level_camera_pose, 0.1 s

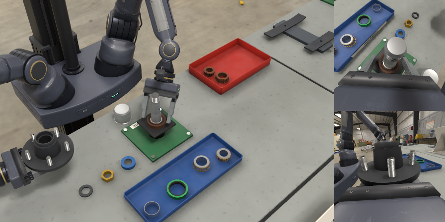R -357 882 708, 86 1 51, 51 1 -86, 77. L -42 907 886, -20 77 -61, -95 0 30, 76. Base. Camera 994, -1 70 71, 100 1 0
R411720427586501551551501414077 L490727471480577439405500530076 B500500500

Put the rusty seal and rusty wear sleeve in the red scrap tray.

R411719427586499551551501414067 L490729471480577439405500530076
